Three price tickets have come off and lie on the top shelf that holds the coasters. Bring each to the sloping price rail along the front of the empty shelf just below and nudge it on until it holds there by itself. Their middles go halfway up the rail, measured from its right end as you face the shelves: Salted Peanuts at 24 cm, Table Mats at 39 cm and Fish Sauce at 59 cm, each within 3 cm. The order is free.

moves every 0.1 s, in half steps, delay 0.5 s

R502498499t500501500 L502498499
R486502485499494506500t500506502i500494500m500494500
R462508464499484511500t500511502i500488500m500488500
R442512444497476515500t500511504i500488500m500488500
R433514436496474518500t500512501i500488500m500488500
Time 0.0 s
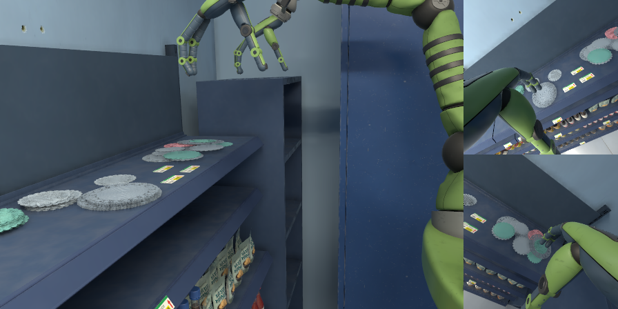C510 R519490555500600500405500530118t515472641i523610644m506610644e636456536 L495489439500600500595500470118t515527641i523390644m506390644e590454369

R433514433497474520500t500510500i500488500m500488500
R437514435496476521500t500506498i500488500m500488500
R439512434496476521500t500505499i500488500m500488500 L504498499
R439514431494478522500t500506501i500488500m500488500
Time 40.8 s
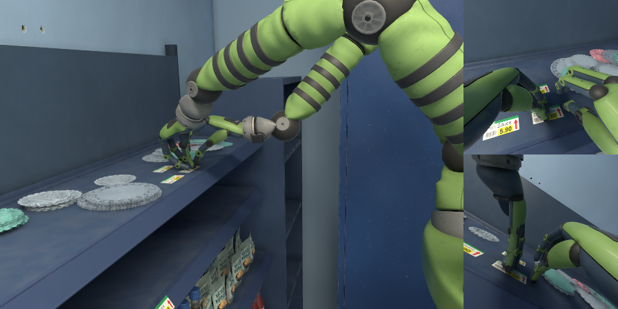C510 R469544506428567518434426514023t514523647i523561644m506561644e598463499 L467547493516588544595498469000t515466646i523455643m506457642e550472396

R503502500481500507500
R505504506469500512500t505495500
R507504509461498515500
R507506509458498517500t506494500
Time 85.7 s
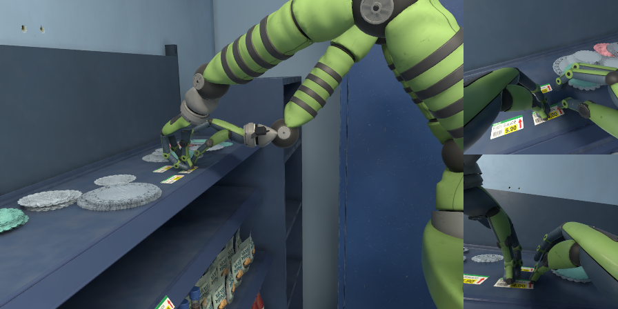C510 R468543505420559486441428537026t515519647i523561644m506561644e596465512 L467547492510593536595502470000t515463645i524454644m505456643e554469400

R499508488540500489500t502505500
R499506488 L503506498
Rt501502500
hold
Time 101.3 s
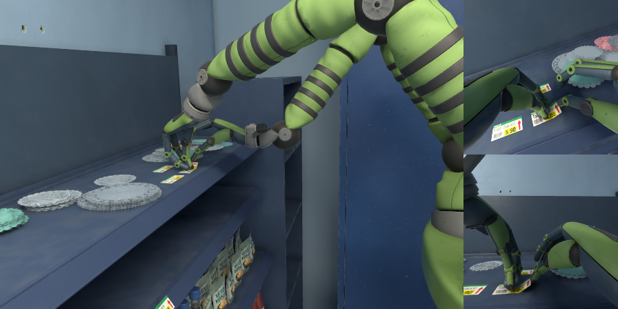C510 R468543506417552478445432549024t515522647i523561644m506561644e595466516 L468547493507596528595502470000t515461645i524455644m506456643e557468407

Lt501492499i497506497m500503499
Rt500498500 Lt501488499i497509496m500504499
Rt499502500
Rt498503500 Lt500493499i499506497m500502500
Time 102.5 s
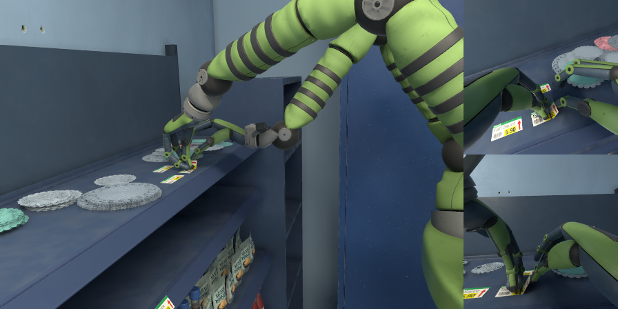C510 R468542505417551476445434551025t515521647i523561644m506561644e594466516 L468547493507596528595502470000t515462645i524454645m505456643e557468407

Li500502499m500499501
hold
hold
hold
Lt499503499
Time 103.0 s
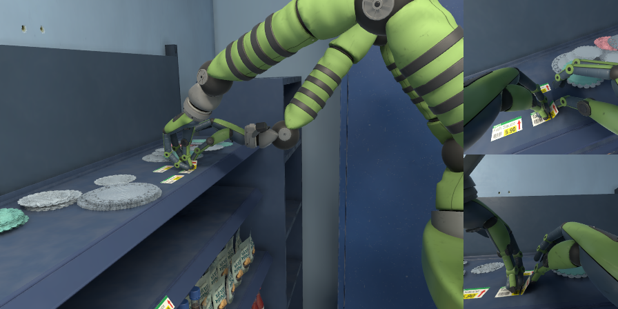C510 R468542505417551476445434551025t515521647i523561644m506561644e595466516 L468547493507596528595502470000t515461645i524453645m505456643e557468407

Lm499498501
R502498499 Lt500503499
hold
hold
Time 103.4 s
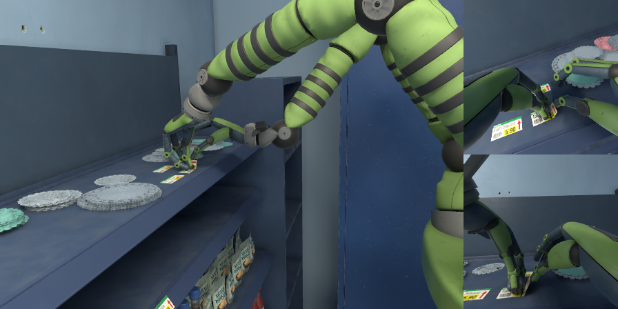C510 R468542505417551476445434551025t515521647i523561644m506561644e595466516 L468547493507596528595502470000t515461645i525453645m505456643e557468407

hold
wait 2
R503498498
hold
hold
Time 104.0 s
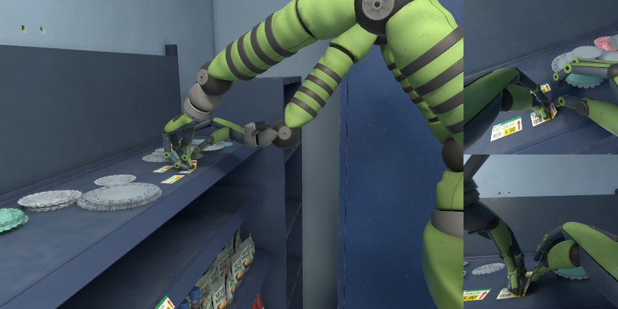C510 R468542505417551476445434551025t515521647i523561644m506561644e595466516 L468547493507596528595502470000t515461645i525453645m504455643e557468407

R502498499 Lt499503499i499501499m501499501
hold
hold
hold
hold
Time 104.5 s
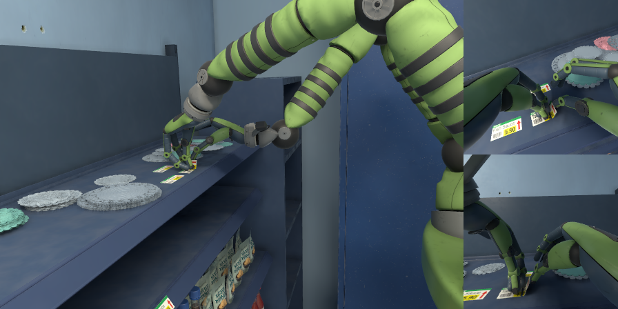C510 R468542505417551476445434551025t515521647i523561644m506561644e595466516 L468547493507596528595502470000t515461645i525453645m504455643e557468407

L500492493503500498500m500499502
L499480486508500497500t500503499
R502496496506500498500 L493458468515500496500
R502494493515500496500 L489438450519500495500t500504499i500502500
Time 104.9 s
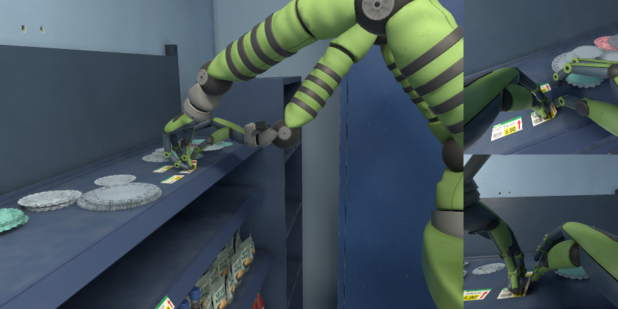C510 R468542505417551476445434551025t515521647i523561644m506561644e595466516 L468547493507596528595502470000t515461645i525453645m505455642e557468407

R500492490521500494500 L483426425521500494500t499505499
R500494490524500494500 L476420407521500494500i500502500
L474426401519500495500
R502496496510500497500 L476434407515500496500t499505499i499501499
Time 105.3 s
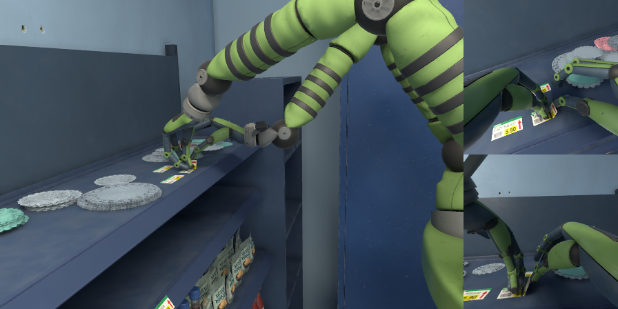C510 R468542505417551476445434551025t515521647i523561644m506561644e595466515 L467546492509595530595501470000t516461645i525453645m505454644e556468404

L486454433
hold
Lt499504499
hold
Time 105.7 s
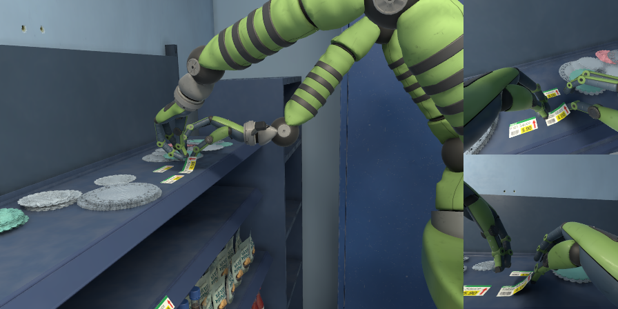C510 R467541504419555482443430544025t515521647i523561644m506561644e596465513 L465535481511591540595502470000t516461645i525453645m505455644e557467390

hold
hold
Li499502499
hold
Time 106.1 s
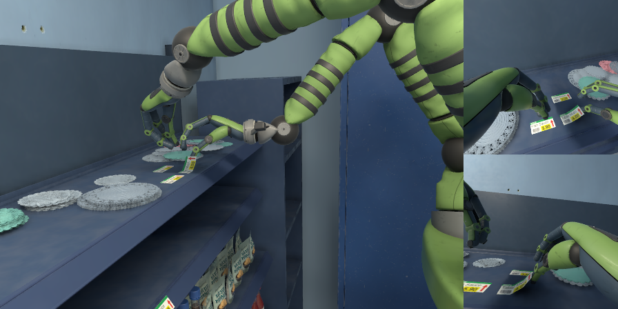C510 R467541503419556483442430542025t515521647i523561644m506561644e596464513 L462528472512589545595502470000t516461645i525452645m505455644e557466384

hold
hold
hold
hold
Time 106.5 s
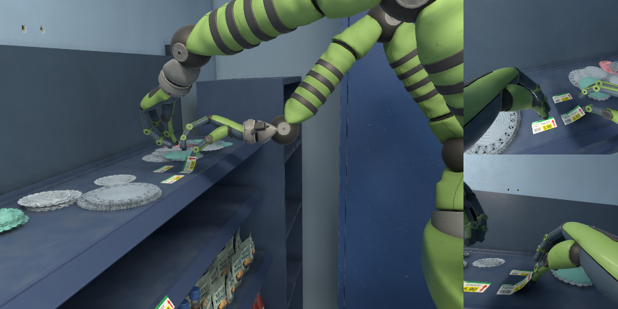C510 R467541503419556483442430542025t515521647i523561644m506561644e596464513 L462528471512589545595502470000t516461645i525452645m505455644e557466384

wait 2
Li500502500
hold
R503498500500498500500
R502500499506490501500 Lt499505499
R502500496514476499500 Li499501499
R501500494522466499500
R499498496526458498500
R499498496529456498500 Lt499504499i500502499
R499498496529454498500
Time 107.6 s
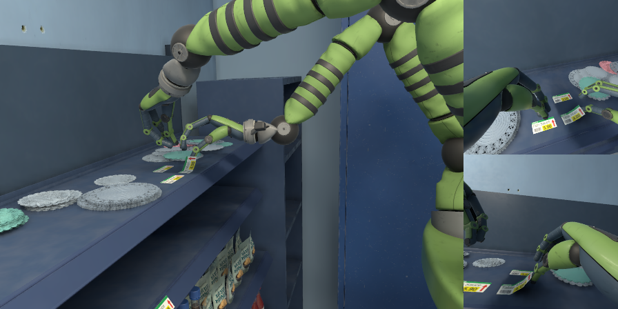C510 R467541503419556483442430542025t515521647i523561644m506561644e596465513 L462528471512589545595502470000t515461645i525453645m505455644e557466384

R501498494528454496500
R501500494528454496500e494514538
R501498494526454498500
R501500494529454498500 Li499502500
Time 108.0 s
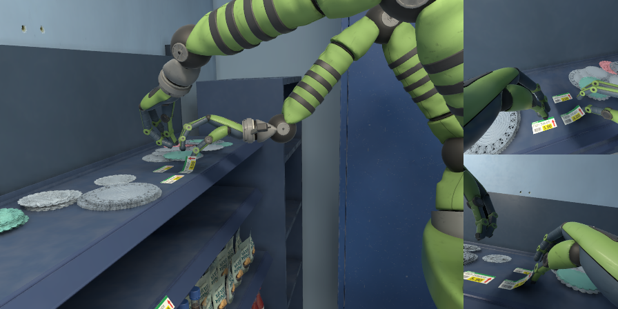C510 R467541502423559476436427523025t515521647i523561644m506561644e596465519 L462528471512589545595502470000t515461645i525453645m505455644e557466384

R501500494529454498500
R501500494529454498500
R501500494528454496500
R501500494528454496500 Li499501499
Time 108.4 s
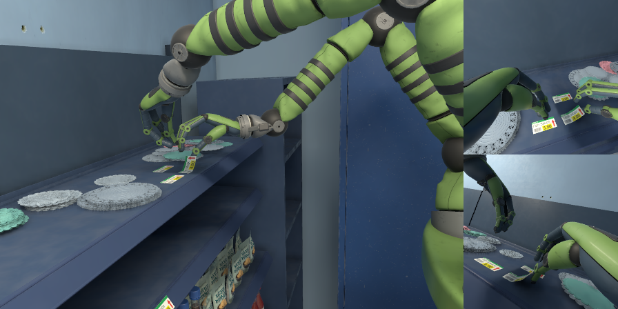C510 R467542501431565467433426496025t515521647i523561644m506561644e596467525 L462528471512589545595502470000t515461645i525453645m505455644e557466384

R502502493528456496500
R502500493529456498500
R502500493529456498500 Li499502499
R502502493530454497500
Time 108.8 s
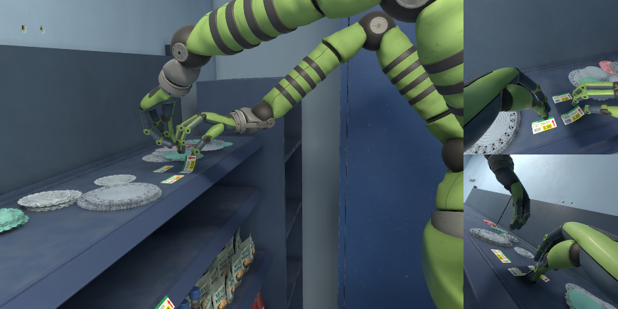C510 R467542499440571462437429469025t515521647i523561644m506561644e594470529 L462528471512589545595502470000t515461645i525453645m505455644e558466384

R504502492529454495500
R503502490529454495500
R504500492528456496500
R504500492528456496500
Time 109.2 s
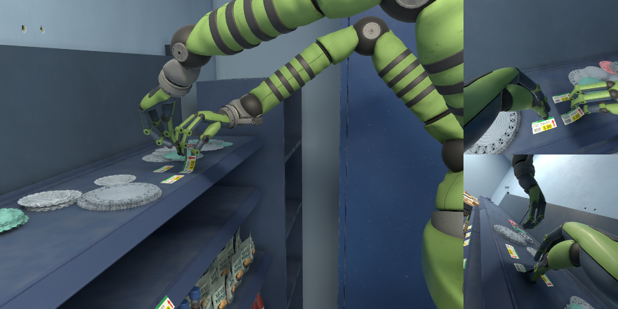C510 R467543498450577460446437444025t515521647i523561644m506561644e590473529 L462528471512589545595502470000t515461645i525453645m505455644e558466384

R504502495523464497500
hold
hold
hold
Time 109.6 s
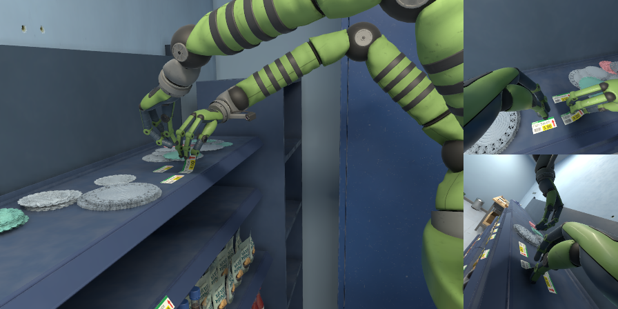C510 R468543497461584462462448424025t515521647i523561644m506561644e583477526 L462528471512589545595502470000t515461645i524453645m505455644e558466384

hold
hold
hold
hold
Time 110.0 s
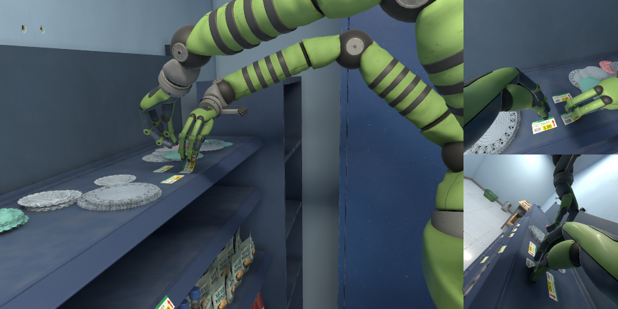C510 R469544497469589466476458413025t515521647i523561644m506561644e579481524 L462528471512589545595502470000t515461645i524453645m505455644e558466384

hold
hold
hold
hold
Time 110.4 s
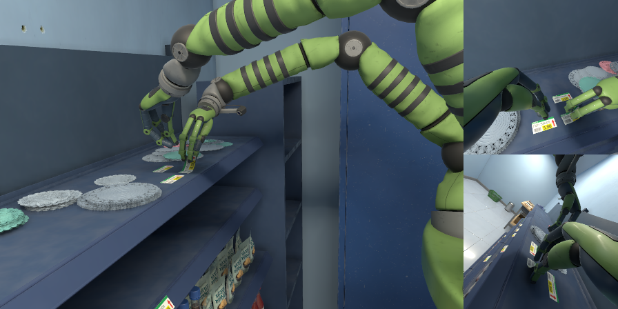C510 R469544496469589466476458412025t515521647i523561644m506561644e578481524 L462528471512589545595502470000t515461645i524453645m505455644e558466384

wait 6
Lm500501499
hold
hold
hold
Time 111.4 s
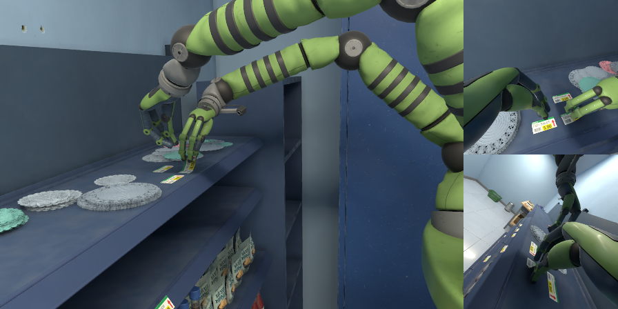C510 R469544496469589466476458412025t515521647i523561644m506561644e578481524 L462528471512589545595502470000t515461645i525453645m505455643e558466384

hold
hold
hold
hold
hold
hold
Li500502499
hold
hold
hold
hold
Lm500500501
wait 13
R503498500t500504500i500495500m500495500
R504498502
R504500505t500504500i500495500m500495500
R505500506t500504500i500495500m500495500
R505502506t500504500i500495500m500495500
R505502506t500504500i500495500m500495500
R505502506t500504499i500495500m500495500
R505502506i500495500m500495500
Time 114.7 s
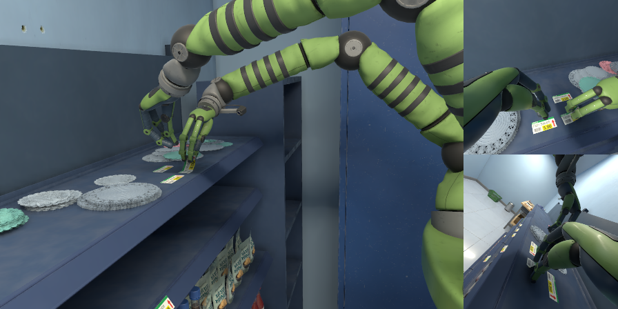C510 R469544497469589466476458412017t515524647i523556644m506556644e578481524 L462528471512589545595502470000t515461645i525453645m505455644e558466384

Rt500504499i500495500m500495500
R505500506t500501500i500499499m500499499
R505500506t500505500i499496498m500498498
R505500506t501510500i498493496m500496497
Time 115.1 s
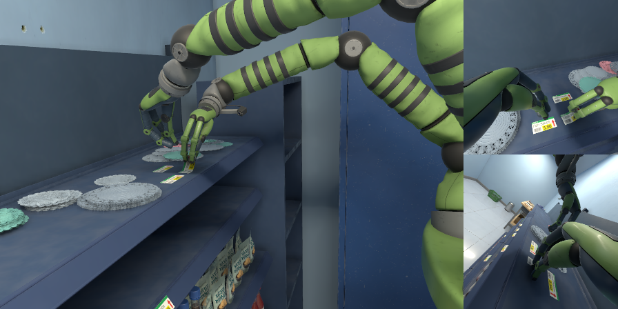C510 R469545498469589466476458412007t515528647i523551644m506551644e579481524 L462528471512589545595502470000t515461645i525453645m505455644e558466384

R502494503t501515499i497490496m500494497
R502484499t501513499
R500472490t501513498i498491496m499494497
R499464486
